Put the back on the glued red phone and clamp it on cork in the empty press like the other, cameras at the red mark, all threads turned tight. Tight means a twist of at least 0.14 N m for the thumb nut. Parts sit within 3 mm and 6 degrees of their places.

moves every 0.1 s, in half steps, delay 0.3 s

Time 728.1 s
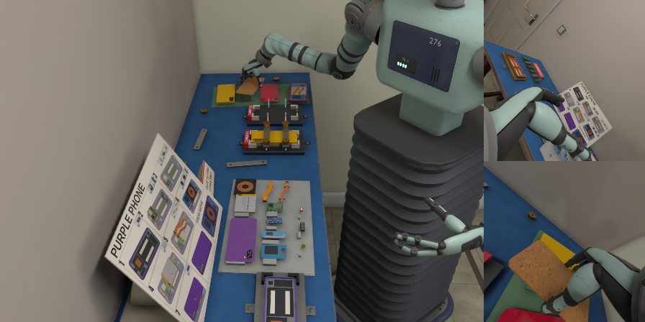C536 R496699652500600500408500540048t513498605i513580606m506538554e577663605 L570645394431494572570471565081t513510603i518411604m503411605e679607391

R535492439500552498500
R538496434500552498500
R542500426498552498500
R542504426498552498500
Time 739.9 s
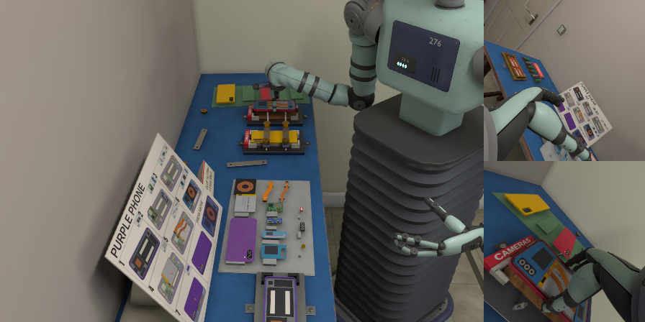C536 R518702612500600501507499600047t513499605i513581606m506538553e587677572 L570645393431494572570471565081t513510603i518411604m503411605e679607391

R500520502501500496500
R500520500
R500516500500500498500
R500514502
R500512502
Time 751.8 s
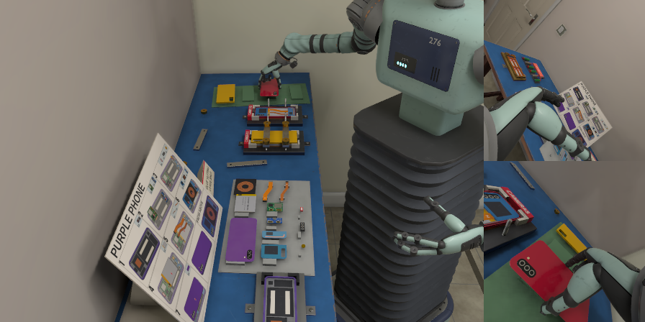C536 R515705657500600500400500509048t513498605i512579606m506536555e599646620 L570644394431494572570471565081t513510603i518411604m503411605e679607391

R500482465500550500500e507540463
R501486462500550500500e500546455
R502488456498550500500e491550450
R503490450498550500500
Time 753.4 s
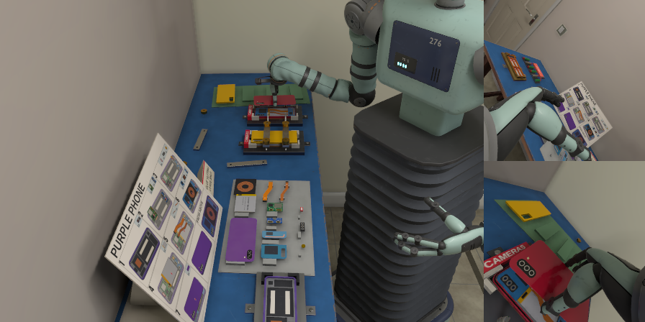C536 R518700616499600500503500600048t513498605i513579606m506537553e588676575 L570645393431494572570471565081t513510603i518411604m503411605e679607391

R502500502
hold
hold
hold
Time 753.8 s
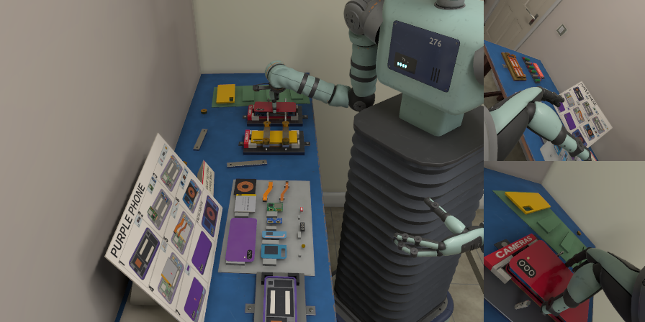C536 R518704612500600500508500600048t513498605i513579606m506537553e587677571 L570645393431494572570471565081t513510603i518411604m503411605e679607391

hold
R500500502
hold
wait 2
R499510504
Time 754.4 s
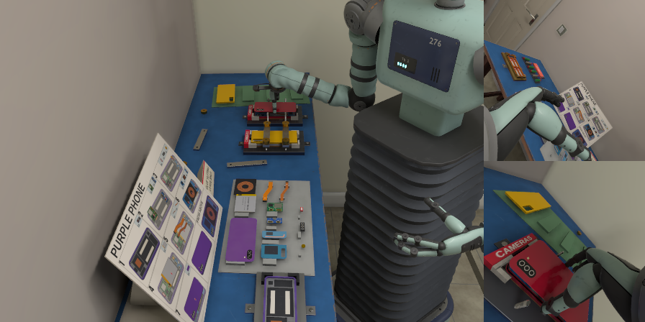C536 R518704612500600500507500600048t513498605i513579606m506537553e587677571 L570645393431494572570471565081t513510603i518411604m503411605e679607391

R499522504498500498500
R499522504
R500516502
R500508502
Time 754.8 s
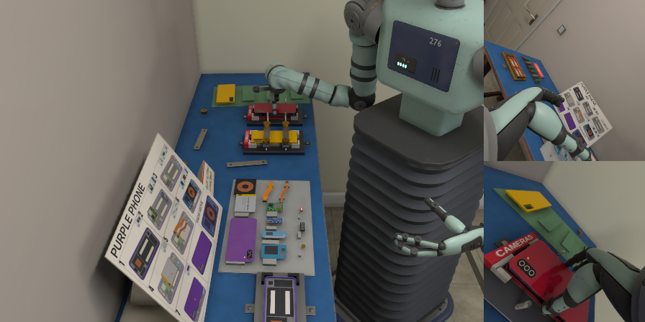C536 R518706613500600500508500600048t513498605i513579606m506537553e588677572 L570645393431494572570471565081t513510603i518411604m503411605e679607391

hold
hold
hold
R500504500t501508501i500492501
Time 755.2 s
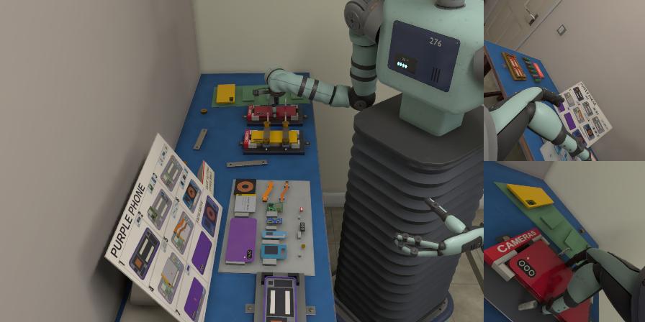C536 R518709613501600500507500600048t513498605i513580606m506537553e588676573 L570645393431494572570471565081t513510603i518411604m503411605e679607391

Rt500503500i500497500
Rt500499500i500501500
R500500502t500499500
Rt500498500i500501500
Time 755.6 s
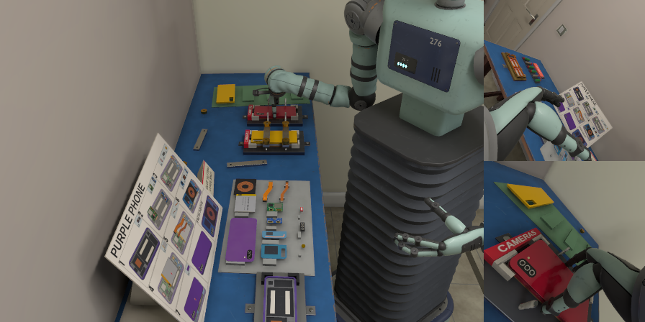C536 R518709613501600500507500600049t513498605i513580606m506537553e588677572 L570645393431494572570471565081t513510603i518411604m503411605e679607391

R500494502t500498500i500502500
R500484502t500495499i500505499m500500501
R500472502i500505499m500499505e492502501
R495454507m500499506e482502501
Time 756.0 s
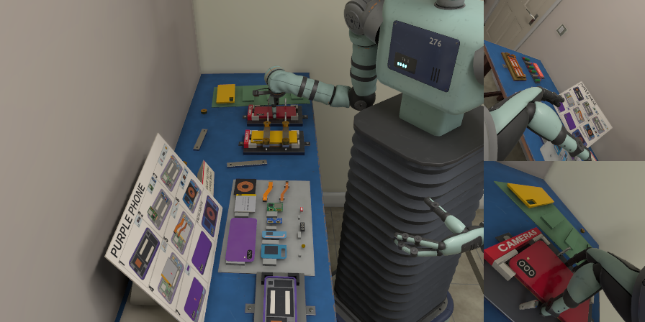C536 R518709613501600499507500600052t513495604i513582605m506537553e588677572 L570645393431494572570471565081t513510603i518411604m503411605e679607391

R485442516500496498500m500499506e469502505
R471456527501478496500m500500505
R461478538501462494500
R460488542501454494500
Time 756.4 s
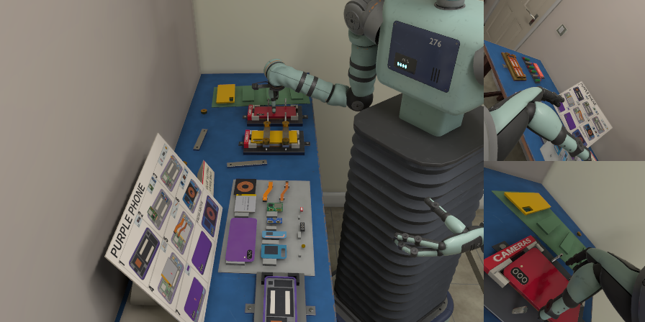C536 R517701614501600499507501600058t513491604i513588604m506536558e586677572 L570645393431494572570471565081t513510603i518411604m503411605e679607391

R460492542501450496500
R458494541501448496500e510460593
R455494545501448496500e504452592
R450496550503450496500e495446586
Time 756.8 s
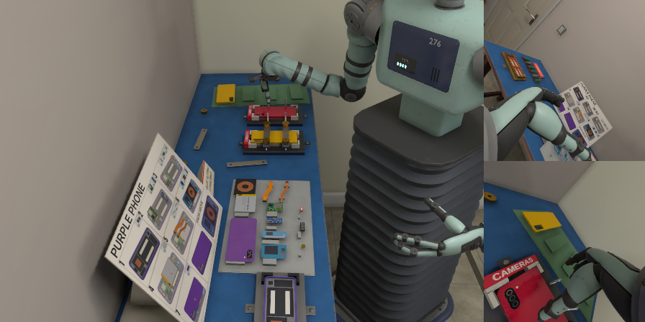C536 R509697622505600501478500598059t513491604i513588604m506536562e583674584 L570645393431494572570471565081t513510603i518411604m503411605e679607391

R446498553503450496500
R444498555503448496500
R444498553503448496500
R448500552504450499500
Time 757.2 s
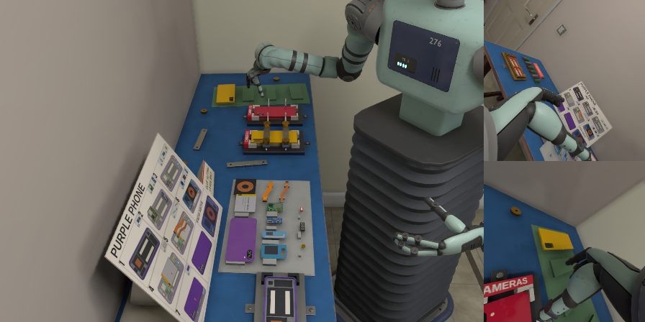C536 R499696632509599506443500582059t513491603i513588604m506536562e582664603 L570644394431494572570471565081t513510603i518411604m503411605e679607391

R453500548504450499500
R458502543504448499500
R460504540506448501500
R463504538506450501500
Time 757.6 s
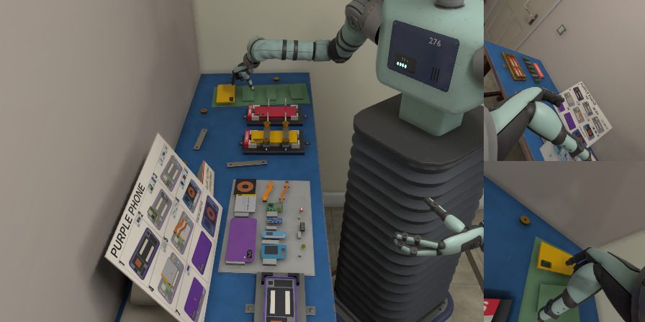C536 R486696644509599512416501554059t513491603i513588604m506536562e577652617 L570644394431494572570471565081t513510603i518411604m503411605e679607391

R465508536506452501500
R460516540504460501500
R460522544504472501500
R470524531504484501500
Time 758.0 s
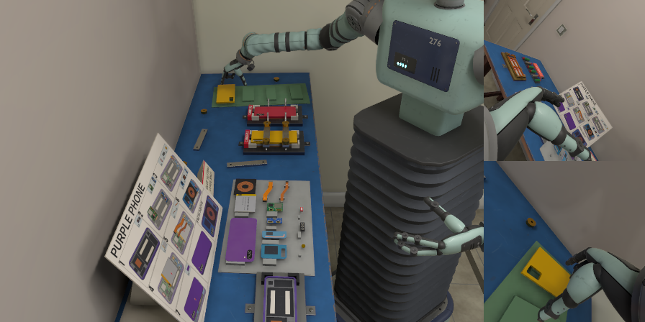C536 R477698652504598518402501518059t513491603i513588604m506536562e569643623 L570644394431494572570471565081t513510603i518411604m503411605e679607391

R483526513
R495516505
hold
hold
